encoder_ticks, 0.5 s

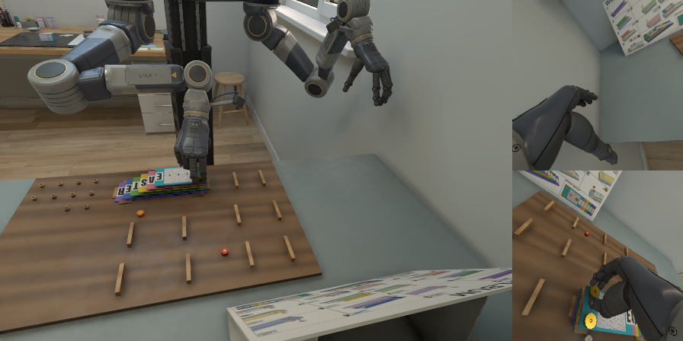R joints 38 73 -93 110 36 -98 96, 480 -153 873, 0 0 -100, 88 -47 0, 18, tips 15 30 124, 25 62 126, 6 65 125, -9 42 57, -22 42 52. L joints 49 58 -30 106 38 -111 13, 495 337 1032, 4 1 -100, -99 -10 -4, 96, tips 15 12 123, 21 -106 124, 4 -106 125, -13 -107 122, -28 -104 102. Torso joints 527. Base. Camera 1000 -305 1311, -67 41 -62, 46 88 8
2482,2880,987,3297,2457,934,3139,18,15,30,124,25,62,126,6,65,125,-9,42,57,-22,42,52,2601,2711,1703,3256,2481,786,2201,96,15,12,123,21,-106,124,4,-106,125,-13,-107,122,-28,-104,102,527,0,0,2048

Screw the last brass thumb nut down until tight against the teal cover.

2698,2985,912,3304,2707,1451,2468,26,14,27,124,24,68,126,6,67,125,-10,40,63,-21,39,56,2601,2710,1702,3254,2480,788,2200,96,15,12,123,21,-106,124,4,-106,125,-13,-107,122,-28,-104,102,527,0,0,2048
